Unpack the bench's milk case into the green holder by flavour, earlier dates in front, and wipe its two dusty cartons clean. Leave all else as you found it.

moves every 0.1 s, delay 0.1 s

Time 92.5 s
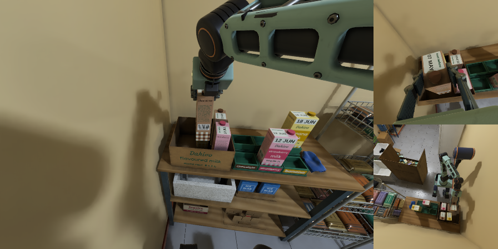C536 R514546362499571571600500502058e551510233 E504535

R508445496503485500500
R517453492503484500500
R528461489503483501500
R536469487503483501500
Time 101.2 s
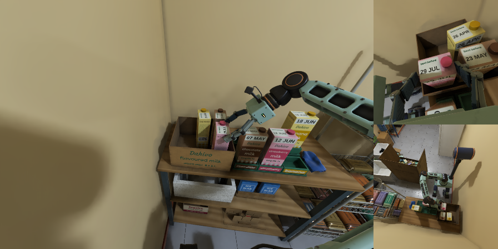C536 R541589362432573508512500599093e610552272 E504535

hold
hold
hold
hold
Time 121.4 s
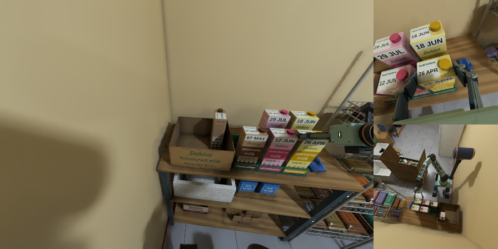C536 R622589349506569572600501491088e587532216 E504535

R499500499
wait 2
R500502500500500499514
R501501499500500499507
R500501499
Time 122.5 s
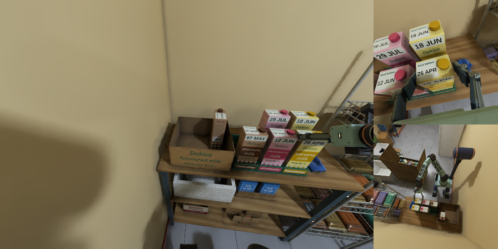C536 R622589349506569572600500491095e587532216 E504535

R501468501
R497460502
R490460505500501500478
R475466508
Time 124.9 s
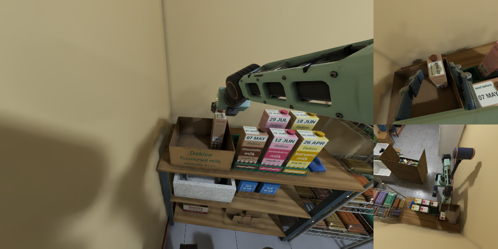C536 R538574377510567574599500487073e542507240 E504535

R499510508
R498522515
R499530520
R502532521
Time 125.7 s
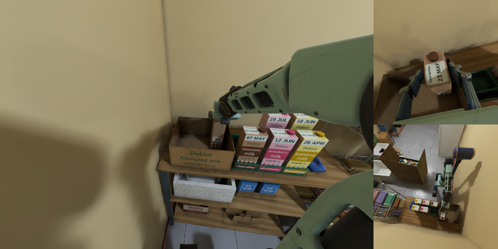C536 R539592389509566574599500488073e535506258 E504535

R500499500500500500500
R500500500500500500475
hold
hold
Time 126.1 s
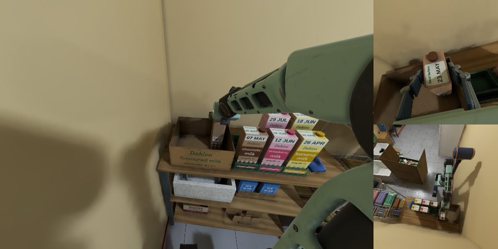C536 R539592389509566574599500488060e535506258 E504535

hold
hold
hold
hold
hold
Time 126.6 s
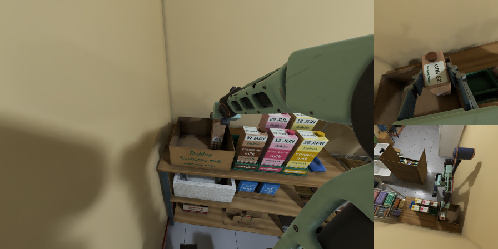C536 R539592389509566574599500488058e535506258 E504535

R499486501
R499471501
R499451501
R501439499502501500500
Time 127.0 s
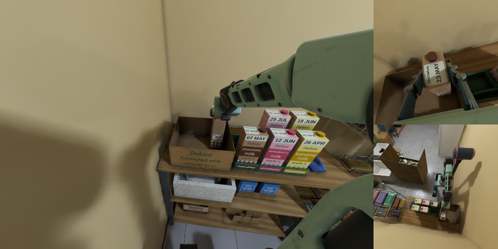C536 R538582388509568573599500488058e536506254 E504535

R501437500503502500500
R500437501503504499500
R500441500503510499500
R501443499504516500500
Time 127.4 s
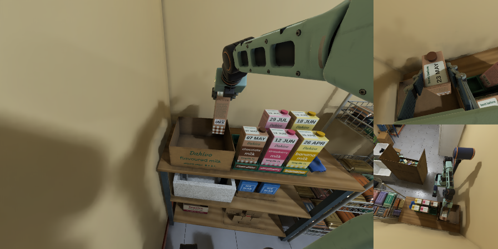C536 R537555388517569571597499477058e537506251 E504535

R503449499504519500500
R505453499503520500500
R508458498503519499500
R511461497503519499500
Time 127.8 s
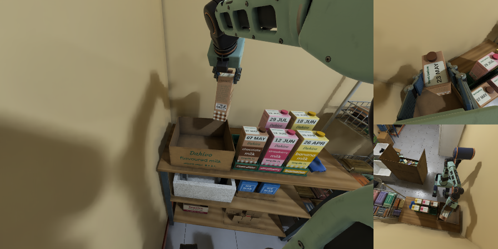C536 R539539387535568564589499454058e534506257 E504535

R516466494503519499500
R520471494503520499500
R526479492503520499500
R529490491502520499500
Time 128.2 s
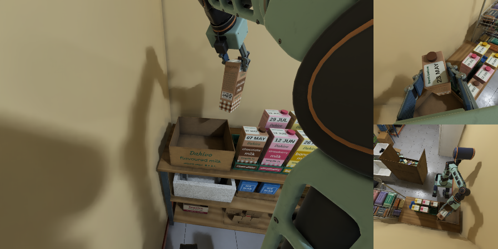C536 R547528385552568552572499430058e530508266 E504535

R531501491501520498500
R527510492501519499500
R522518494501519499500e492504515
R519522493501520499500e490505518
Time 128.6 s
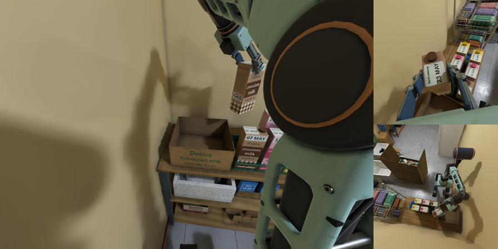C536 R559534382565567535548499412058e528509274 E504535

R514525495500519499500
R514528495500519499500
R512531496500519499500
R510534497500520499500
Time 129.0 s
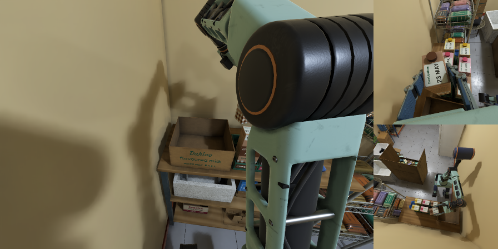C536 R565547380573567515521499402058e524513283 E504535

R507538497500519499500
R505540497500518499500
R503535497500514499500
R501526499500510500500
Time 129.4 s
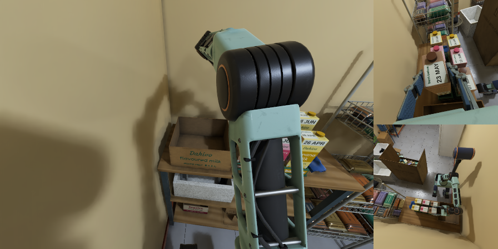C536 R568564379575566495495499400058e521519295 E504535

R500513499
R499502499500501499500
R499497498
hold
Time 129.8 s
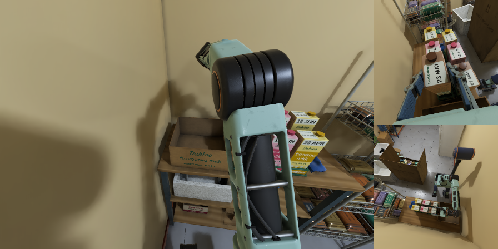C536 R568568379574566492490499400058e521520297 E504535

hold
R499499499
R498502498501500500500
R498503498501500501500
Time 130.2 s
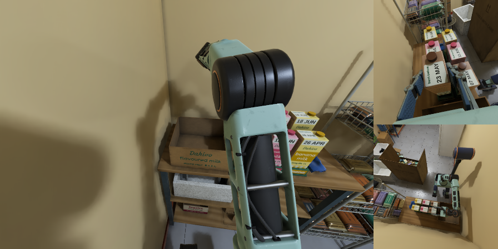C536 R568569379574567492490499400058e521520297 E504535

R498503498
R499503498500500500500
R499503499
R499502499
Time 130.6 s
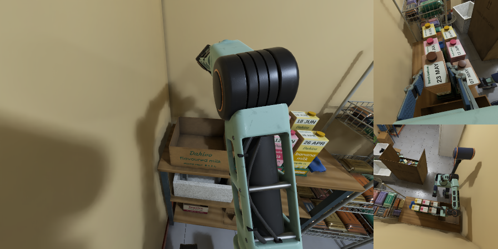C536 R568572379573568493490500400058e521519296 E504535

R499503499
R499503499
R499503500
R499503499
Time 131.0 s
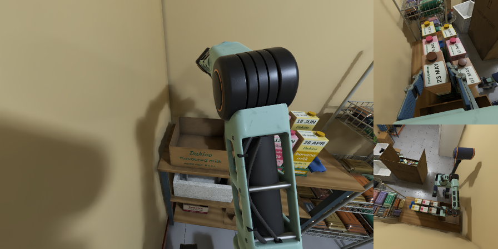C536 R568575379573568493490500400058e521519296 E504535

R499503499
R499503499
R499503499500500500500
R499503499
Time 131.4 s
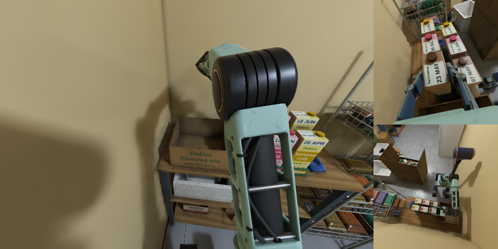C536 R568577378573568493491500400058e521519296 E504535

R499502499
R499503500
R499503500
R499503499
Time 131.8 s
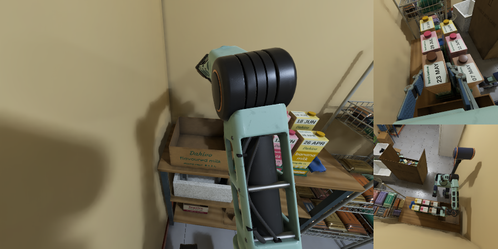C536 R568580379573568493490500400058e521519296 E504535

R499503499
R499503499
R499502499
hold
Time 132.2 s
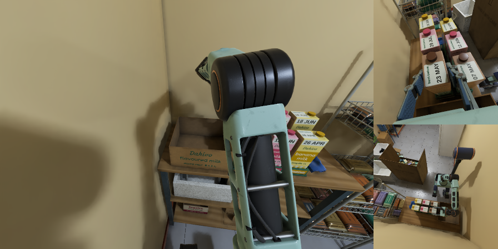C536 R568581379573568493491500400058e520520297 E504535

hold
R501502500500500500515
R501501501500500500507
hold
hold
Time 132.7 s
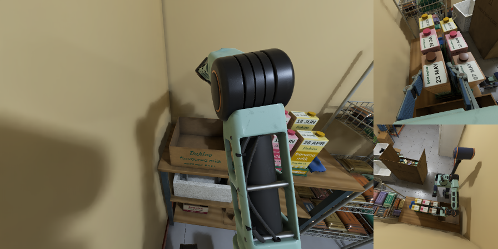C536 R568581379573568493491500400065e520520297 E504535

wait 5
R500501500
hold
hold
hold
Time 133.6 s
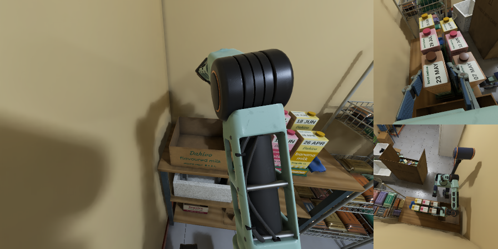C536 R568582379573568493491500400065e520520297 E504535

R500484500
R501468499
R505456496500498500500
R509452493500495500529
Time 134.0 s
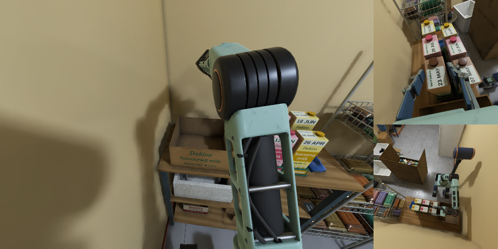C536 R569570378573568494492500400065e522518295 E504535

R515455486500489500500
R520463482500484500500
R522472480500482499500
R522480480499482499500
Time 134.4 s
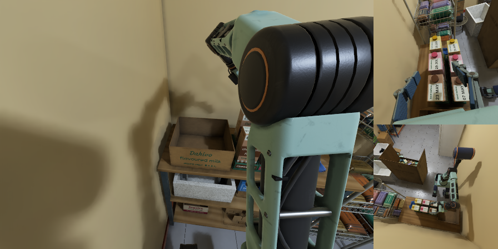C536 R576554372573568510513500401094e528510277 E504535

R522485479499481500500
R523488479500481500500
R523490479500482500500
R522492479500482500500
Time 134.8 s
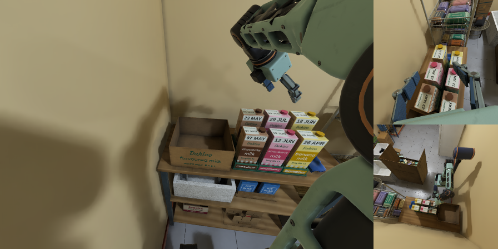C536 R588547362567567532544500410094e537506254 E504535

R523494478500482500500
R525494476500482500500
R527495475500482500500
R530496472500483500500
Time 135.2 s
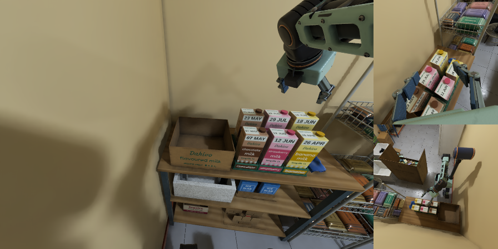C536 R597545353557567548564500423094e544509233 E504535

R527498474500486500500e521513463
R522499479499490500500
R513499488499495500500
hold
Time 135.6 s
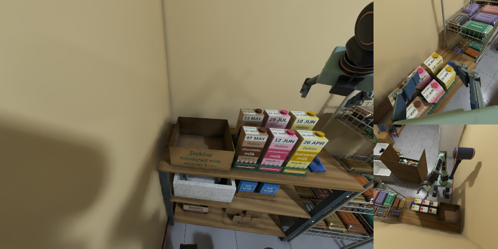C536 R607544344549567556576500435094e551513221 E504535

hold
hold
hold
hold
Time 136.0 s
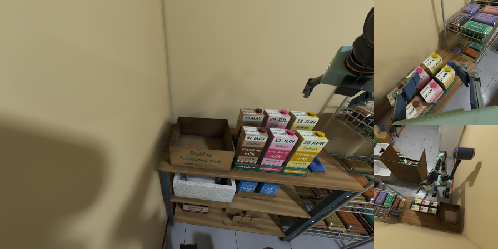C536 R607544344549567556576500435094e551513221 E504535

hold
hold
hold
hold
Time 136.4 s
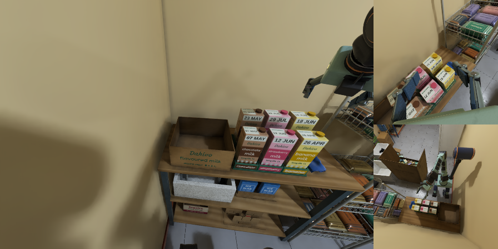C536 R607544344549567556575500434094e551513221 E504535

hold
hold
hold
hold
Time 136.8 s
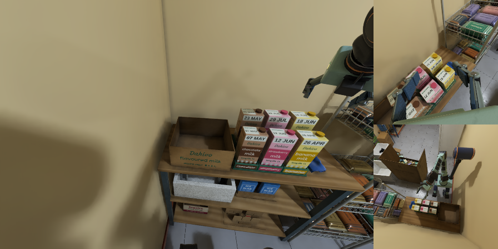C536 R607544344549567556575500434094e551513221 E504535

done
